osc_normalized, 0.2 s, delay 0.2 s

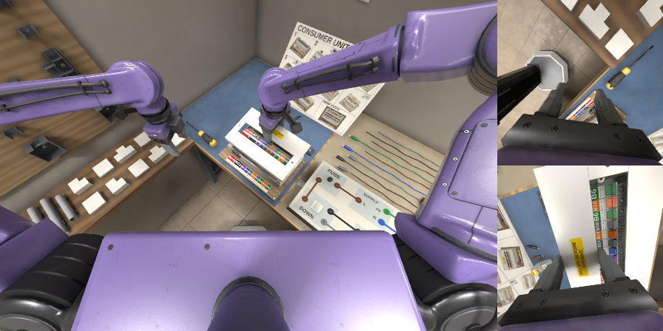R 486 -94 139, 16 -14 -98, -73 65 -21, 64. L 400 215 188, 0 0 -100, 98 -19 0, 57. Base. Head 0 64. Camera 112 0 618, 44 0 -90, -1 -100 0

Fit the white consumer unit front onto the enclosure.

[0.002, 0.001, -0.027, 0.000, 0.000, 0.000, -0.14, 0.000, 0.000, 0.000, 0.000, 0.000, 0.000, -0.21, 0.000, 0.000, 0.000, 0.000, 0.000]
